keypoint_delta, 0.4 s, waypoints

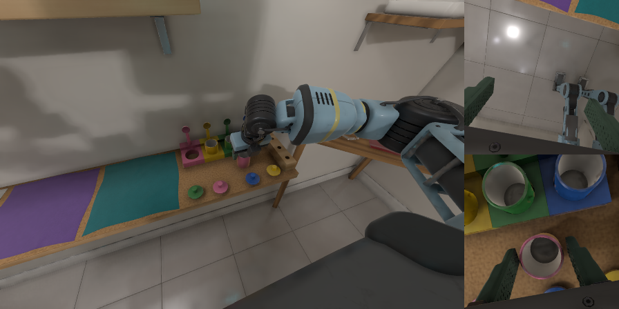R 41 389 380, -12 94 33, 94 1 33, 57. L -401 201 -10, 0 100 0, 94 0 35, 110. Base. Head -20 46. Camera 441, 0 72 70, 100 0 0

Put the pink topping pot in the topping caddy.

R500504500500499500500499500 B500500500
